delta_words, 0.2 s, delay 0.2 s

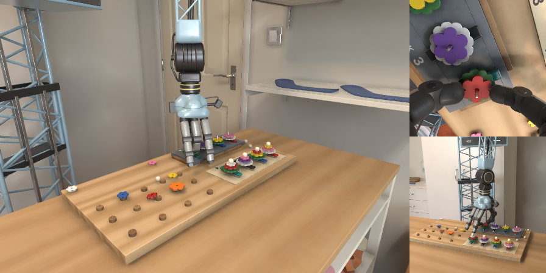R -44 317 807, 0 100 -3, 28 -3 -96, 29, tips 0 -28 158, 30 100 174, 0 24 160, -30 104 172. Camera 373, 0 32 95, 100 1 0

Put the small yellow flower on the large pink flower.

R right 0 open 11t500494500i500515491m500507500r500513491
